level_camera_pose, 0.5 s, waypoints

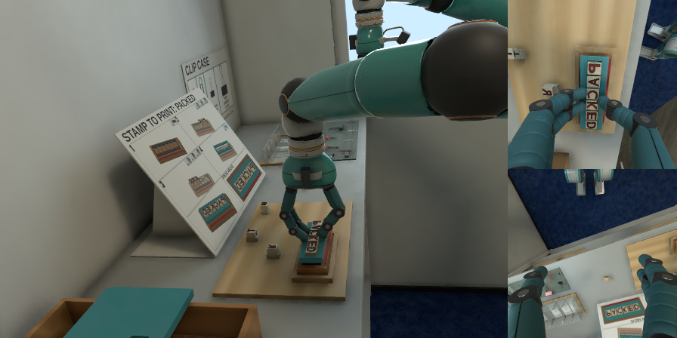R 241 224 988, 0 100 0, -50 0 -86, 126, tips 0 -75 146, 12 74 147, -12 74 147. L 49 382 682, -3 100 1, 97 3 -24, 14, tips 0 15 144, 12 -15 146, -12 -16 146. Camera 446, -5 35 94, 99 15 0
R560556497500600500450500414126t500500500i500500500m500500500 L512596421497600501597503476014t500500500i500500500m500500500

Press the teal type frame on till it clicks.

L512599421497600501597503477022t500506503i500496501m500499501
